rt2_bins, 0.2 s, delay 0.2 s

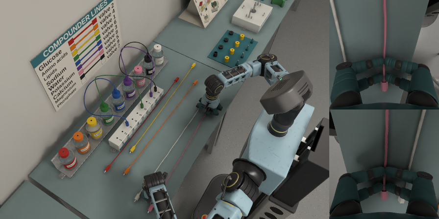R 361 -185 -8, 0 0 -100, 100 5 0, 0, tips 19 -6 109, 19 8 109, -19 9 108, -19 -9 109. L 342 340 -8, 0 0 -100, -100 -3 0, 0, tips 19 6 109, 19 -8 109, -19 -9 109, -19 9 109. Base. Camera 109 665 1281, 29 -48 -83, -85 -53 1

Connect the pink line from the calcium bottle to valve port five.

0 127 129 136 128 128 128 254 128 127 129 128 129 129 128 130 129 128 128 129 127 128 136 128 128 128 255 128 128 128 128 128 128 128 128 128 128 128 128 128 128 128
